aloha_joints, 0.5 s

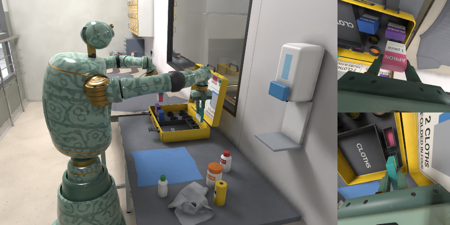R joints 108 15 -104 55 -109 101 -73, 634 -134 153, 1 -1 -100, 99 -15 1, 17. L joints 96 49 -82 119 99 -102 94, 522 184 182, 42 -6 -91, 15 99 1, 56. Torso joints 274. Base. Camera -55 -1226 663, 38 84 -38, 91 -40 3
[1.678, 0.848, -1.427, 2.084, 1.735, -1.774, 1.634, 0.51, 1.876, 0.253, -1.820, 0.968, -1.900, 1.756, -1.270, 0.16, 0.274, 0.000, 0.000, 0.000]

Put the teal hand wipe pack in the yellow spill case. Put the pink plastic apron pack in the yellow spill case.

[1.678, 0.848, -1.427, 2.085, 1.736, -1.774, 1.634, 0.46, 1.838, 0.251, -1.816, 0.942, -1.900, 1.720, -1.267, 0.12, 0.274, 0.000, 0.000, 0.000]
